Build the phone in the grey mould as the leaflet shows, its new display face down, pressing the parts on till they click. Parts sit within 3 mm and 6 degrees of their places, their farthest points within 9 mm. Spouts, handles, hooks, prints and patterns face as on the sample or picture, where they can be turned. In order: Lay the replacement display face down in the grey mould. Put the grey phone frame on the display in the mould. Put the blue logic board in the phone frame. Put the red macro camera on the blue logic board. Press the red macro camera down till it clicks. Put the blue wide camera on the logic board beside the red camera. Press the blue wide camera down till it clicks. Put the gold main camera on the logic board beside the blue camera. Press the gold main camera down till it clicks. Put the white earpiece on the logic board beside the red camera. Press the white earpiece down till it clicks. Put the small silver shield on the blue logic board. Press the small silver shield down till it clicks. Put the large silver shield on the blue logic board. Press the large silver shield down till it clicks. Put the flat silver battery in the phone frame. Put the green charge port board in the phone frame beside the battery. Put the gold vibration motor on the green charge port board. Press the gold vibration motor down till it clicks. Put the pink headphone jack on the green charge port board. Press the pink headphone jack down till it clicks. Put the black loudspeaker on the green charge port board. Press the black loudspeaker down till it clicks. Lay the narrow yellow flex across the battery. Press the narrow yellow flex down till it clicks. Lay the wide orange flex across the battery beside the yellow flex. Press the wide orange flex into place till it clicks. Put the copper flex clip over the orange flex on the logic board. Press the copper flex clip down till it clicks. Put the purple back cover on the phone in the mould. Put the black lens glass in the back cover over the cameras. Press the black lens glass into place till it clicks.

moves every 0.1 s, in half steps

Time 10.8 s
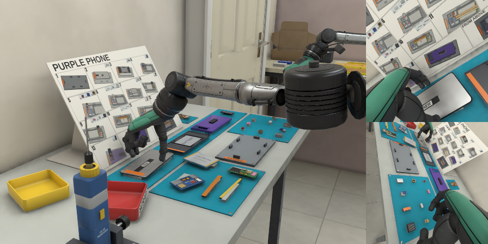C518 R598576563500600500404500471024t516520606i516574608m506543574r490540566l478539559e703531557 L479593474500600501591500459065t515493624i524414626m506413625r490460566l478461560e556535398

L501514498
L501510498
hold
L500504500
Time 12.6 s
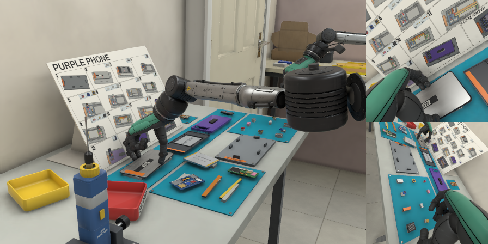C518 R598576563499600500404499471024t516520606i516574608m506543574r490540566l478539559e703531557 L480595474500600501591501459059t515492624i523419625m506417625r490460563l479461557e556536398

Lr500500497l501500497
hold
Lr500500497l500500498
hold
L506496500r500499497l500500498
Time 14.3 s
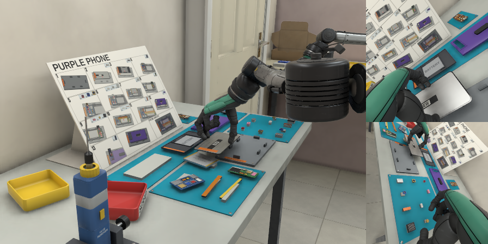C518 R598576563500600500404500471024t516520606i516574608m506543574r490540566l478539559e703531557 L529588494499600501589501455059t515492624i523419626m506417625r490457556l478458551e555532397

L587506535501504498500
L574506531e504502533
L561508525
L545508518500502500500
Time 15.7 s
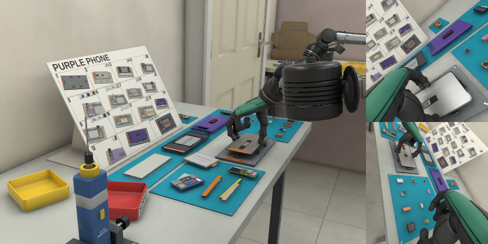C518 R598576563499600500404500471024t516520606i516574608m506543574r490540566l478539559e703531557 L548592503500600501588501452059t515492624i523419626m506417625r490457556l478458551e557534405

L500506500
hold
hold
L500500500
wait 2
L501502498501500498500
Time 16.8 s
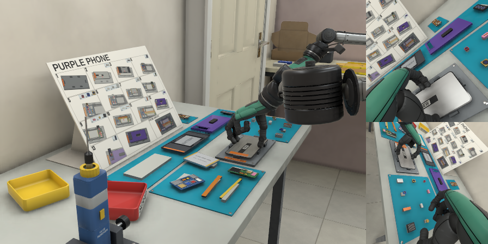C518 R598576563500600500404500471024t516520606i516574608m506543574r490540566l478539559e703531557 L548594503501600502588501452059t515492624i523419626m506417625r490457556l478458551e557536405

L500506500
hold
L501502498
L501502498
L500506500
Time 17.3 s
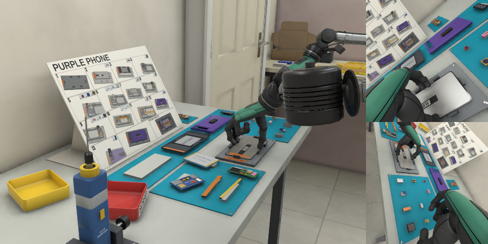C518 R598576563499600500404500471024t516520606i516574608m506543574r490540566l478539559e703531557 L548595503500600503588501452059t515492624i523419626m506417625r490457556l478458551e557536405

L500512500
L500520500
L501526498
L501532498
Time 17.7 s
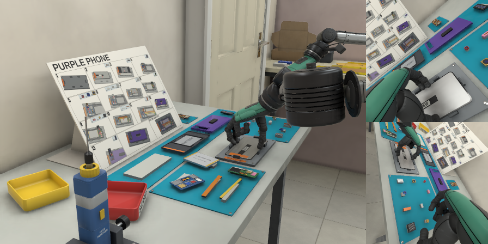C518 R599576562499600500404499471024t516520606i516574608m506543574r490540566l478539559e703531557 L548595503500600503588502453058t514492624i523420625m506417625r490457556l478458551e557537405

L501536498
L501536498
hold
hold
L501526496
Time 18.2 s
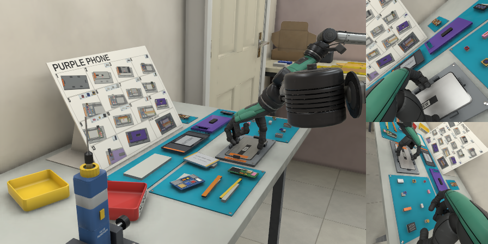C518 R599576562499600500404499471024t516520606i516574608m506543574r490540566l478539559e703531557 L548596503500600504588502453059t514492624i523420625m506417624r490457556l478458551e557537405

L503516497498500499500e498498499
L501506498
L501500498
L501498498t501490500i500502500m500503500r500501502l500501501
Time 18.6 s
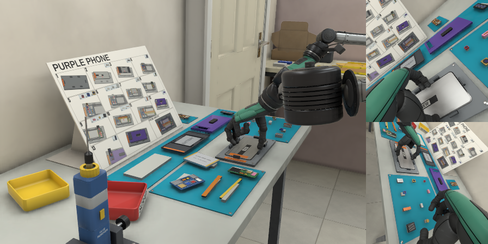C518 R598576563500600500404500471024t516520606i516574608m506543574r490540566l478539559e703532557 L548596503500600503588501452059t515492624i523420625m506417625r490457556l478458551e557536405

Lt501497501i500497500m500499501r500501504l501502503
Lt500501501i500494500m500496501r500504507l501502507
Lt500503500i500494500m500496500r500502508
R500500500
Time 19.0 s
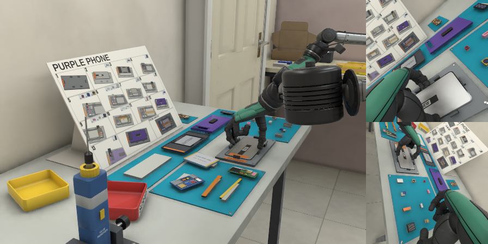C518 R598576563499600500404499471024t516520606i516574608m506543574r490540566l478539559e703532557 L548595502500600503588501453062t515492625i523414626m506414626r490460563l479461557e557536405

L502500501l500500502
L502494501t500502500
L502488501l500500501
L500480500
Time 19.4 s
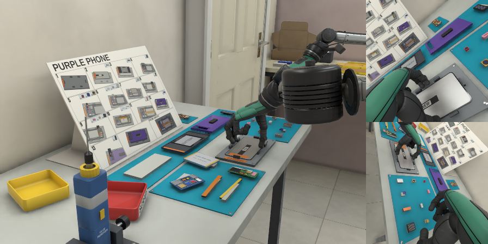C518 R598576563499600500404500471024t516520606i516574608m506543574r490540566l478539559e703531557 L548594503501600503588501453067t515495624i523413626m506412625r490460566l478461559e557535405

L500476500t500499500
L498478499
L500484500
hold
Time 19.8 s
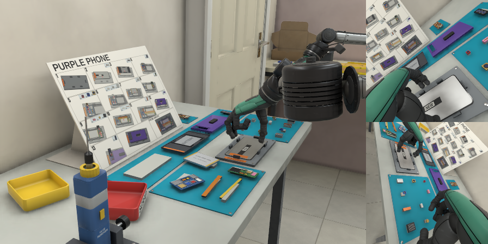C518 R598576563499600500404500471024t516520606i516574608m506543574r490540566l478539559e703531557 L548590503500600503588501453066t515494624i523413626m506412625r490460566l478461559e556534404

L500496500
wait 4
L501500498
hold
hold
hold
Rt501505500i501494500 L487490502m500501500
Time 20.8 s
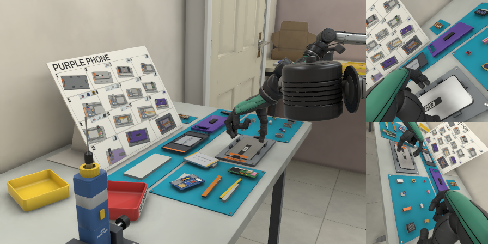C518 R598576563499600500404500471024t516520606i516574608m506543574r490540566l478539559e703531557 L548590502500600503588501453066t515494624i523413626m506412625r490460566l478461559e556534404

Rt501510500i501489500 L471480506
Rt501510500i501489500 L441474513
Rt501508500i501495500 L417478518e502484513
Rt500501500i501497499 L397486522497502501500e504486522
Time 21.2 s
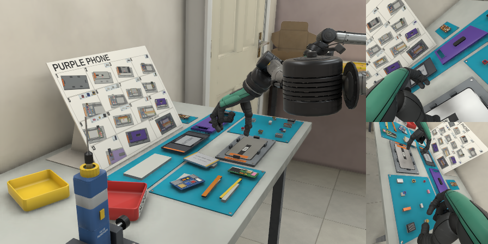C518 R598576563499600500404500471008t518531606i518563608m506543574r490540566l478539559e703531557 L535585505501600502588500453066t515494624i523413626m506413625r490460566l478461559e556532406

Rt500507496i502488494m500500498r500500498l500500498 L390492524e507492531
Rt500497500i500498500m500500501r500500501l501500500 L390504524e510504541
Rt500501500m500500501r500500501 L392508523499502502500e516504551
Rm500500501r500500501 L408516520
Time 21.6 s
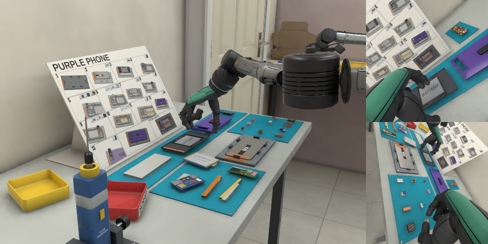C518 R598576563499600500404500471005t518531606i518560607m506543575r490540566l479539559e703531557 L513586510501600500587500451066t515494624i523413626m506413625r490460566l478461559e559531414

Rt500501501l500500501 L426520515
L455524511
Ri500501500 L475524505
L491516503
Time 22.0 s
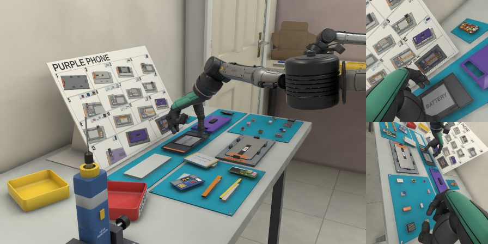C518 R598576563500600500404500471005t518532607i518561608m506543574r490540566l479539560e703531557 L505591512500600500587500451066t515494624i523413626m506413625r490460566l478461559e562534422

hold
hold
hold
L503506499
L503510499499502502500
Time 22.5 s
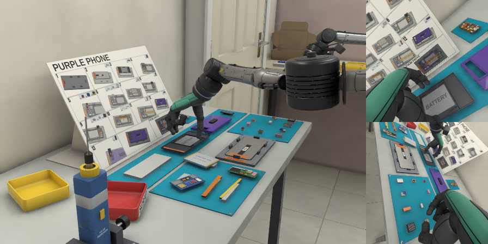C518 R598576563499600500404500471005t518532607i518562608m506543574r490540566l479539560e703531557 L505591512500600501587501451066t515494624i523413626m506413625r490460566l478461559e562534422

L501514498
L500512500
L500510500
L502506501
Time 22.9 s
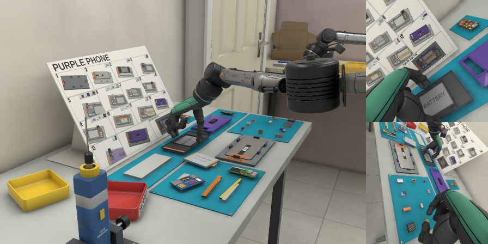C518 R598576563500600500404500471005t518532607i518562608m506543574r490540566l479539560e703531557 L505594512499600500587501450066t515494624i523413626m506413625r490460566l478461559e562536422

hold
hold
Lt500497500i500502500m500503500
L500500500t500495500i500504500m500505500
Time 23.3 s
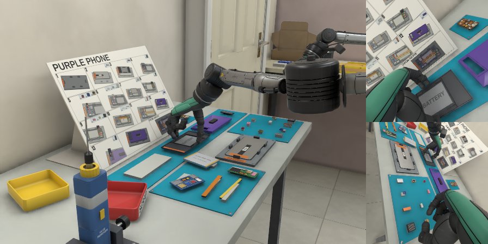C518 R598576563499600500404500471005t518532607i518562608m506543574r490540566l479539560e703531557 L505594512499600500587501450065t515493624i523413626m506414625r490460566l478461559e562536422

Lt500495500i500504500m500505500
Lt500495500i500505500m500505500
Lt501500500i500505500m501500500
Li500505500
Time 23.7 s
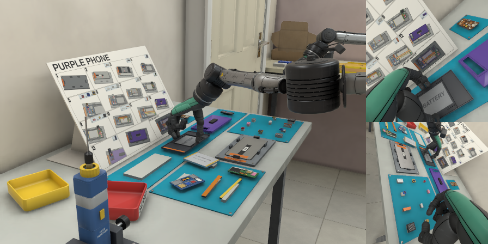C518 R598576563499600500404500471005t518532607i518562608m506543574r490540566l479539560e703531557 L505594512499600500587501450059t515491624i524419626m507416625r490460566l478461559e563536422

Lt500498500i500501500m500501500
Lt500491500i500504500m499504500r500500499l501500499
Lt501483499i500507499m499508499r500500497l501500497
Lt501479498i499509499m500510498
Lr500500497
Lr500500497l501500498
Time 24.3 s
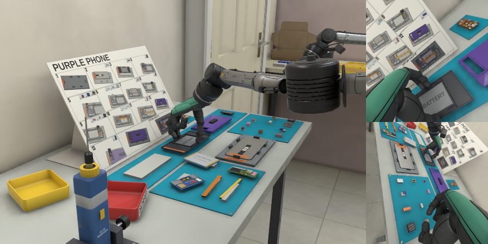C518 R598576563499600500404500471005t518532607i518562608m506543574r490540566l479539560e703531557 L505594512499600500587501450058t514491624i523419626m507416626r490460563l479461557e562536422

Ll501500498
Lr500500497l500500498
Lr500500497l500500498
hold
L503494499r500499498l500499498
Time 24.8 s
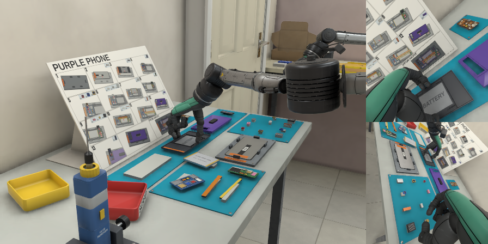C518 R598576563499600500404500471005t518532607i518562608m506543574r490540566l479539560e703531557 L505594512499600500587501450058t514491624i523419626m507416626r490460559l479461553e563536422

L511482497
L531472493
L559468487r500499499l500499499
L584474480501498498500e478480449
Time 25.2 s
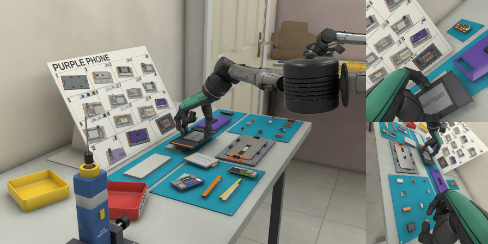C518 R598576563500600500404500471005t518532607i518562608m506543574r490540566l479539560e703531557 L513589510499600501587501450058t513491624i523419626m507416626r490459557l478459552e560534417

L597480478
L602488475498498499500r499499499l500499499
L601496477498498499500
L594502479
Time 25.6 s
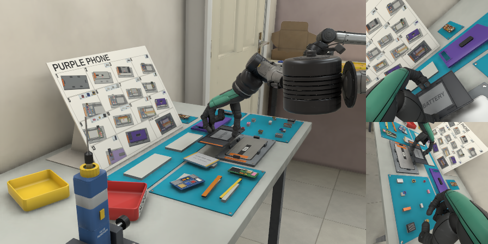C518 R598576563499600500404500471005t518532607i518562608m506543574r490540566l479539560e703531557 L533587505498600501588502452058t513491624i523419626m507416626r490458556l478458551e557532408

L583508482499498497500e496500486
L569512486
L554514487498498499500
L538516491500498500500
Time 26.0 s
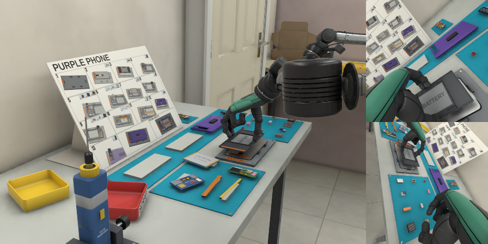C518 R598576563500600500404500471005t518532607i518562608m506543574r490540566l479539560e703531557 L546590503499600501588501453058t513491624i523419626m507416626r490458556l478458551e556533406

L525516495
L511514497
hold
hold
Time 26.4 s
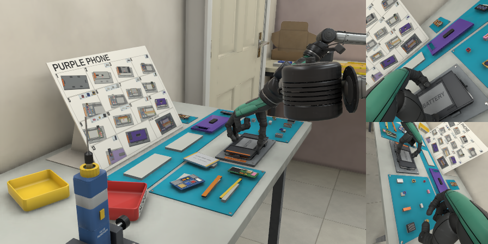C518 R598576563500600500404500471005t518532607i518562608m506543574r490540566l479539560e703531557 L548592502499600501588501453058t513491624i523419626m507416626r490458556l478458551e557534405

L500498500
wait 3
L502498501
L502498501498498499500
hold
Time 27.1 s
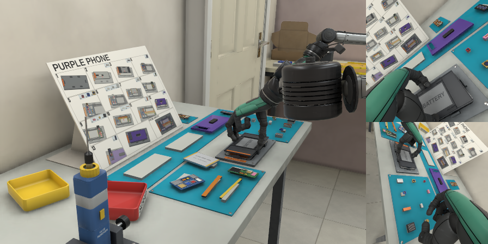C518 R598576563500600500404500471005t518532607i518562608m506543574r490540566l479539560e703531557 L548592502499600500589501454058t513491624i523419626m507416626r490458556l478458551e557534406

hold
hold
L502502501
L502504501502500501500
L500506500
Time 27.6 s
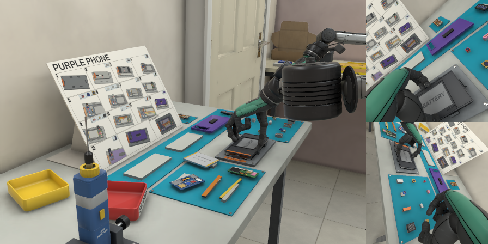C518 R598576563500600500404500471005t518532607i518562608m506543574r490540566l479539560e703531557 L548593503499600501589501454058t513491624i523419626m507416626r490458556l478458551e557534406

L500506500
L500506500
L500506500
L500504500
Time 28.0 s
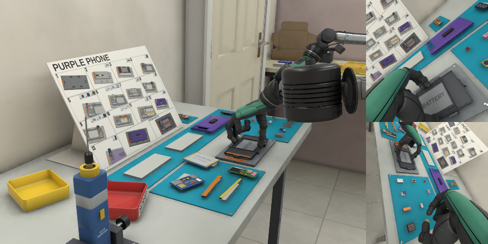C518 R598576563500600500404500471005t518532607i518562608m506543574r490540566l479539560e703531557 L548594503499600501589501454058t513491624i523419626m507416626r490458556l478458551e557535406

hold
L500502500
L500506500
L501512498
L501520498
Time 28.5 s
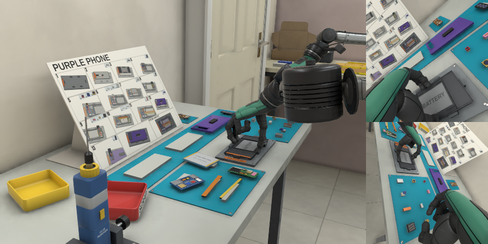C518 R598576563499600500404499471005t518532607i518562608m506543574r490540566l479539560e703531557 L548594503499600501589502454058t513491624i523419626m507416625r490458556l478458551e557535406

L501526498
L501534498
L501536498
L501538498
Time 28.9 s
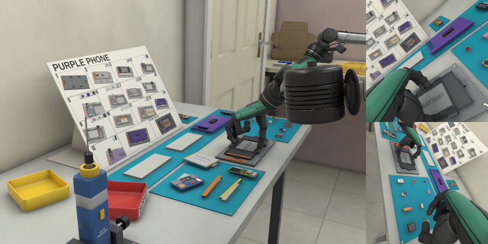C518 R599576562499600500404499471005t518532607i518562608m506543574r490540566l479539560e703531557 L548594503499600501589502454058t512492624i523420625m506417625r490458556l478458551e557536406

hold
L503536499
L503526499e500502500
L503516499e500496500
L501506498
